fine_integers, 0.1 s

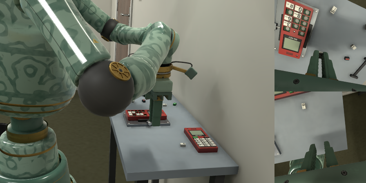R 358 -208 879, 1 -1 -100, 1 -100 1, 20. L 403 85 847, 3 5 -100, -13 99 5, 9. Base. Camera 160 -924 1196, 19 93 -31, 98 -18 6
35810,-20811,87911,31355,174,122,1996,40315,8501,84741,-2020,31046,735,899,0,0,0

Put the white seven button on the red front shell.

35789,-20807,87888,31358,170,122,1996,38626,6980,84520,5193,30881,834,639,-3,-1,0
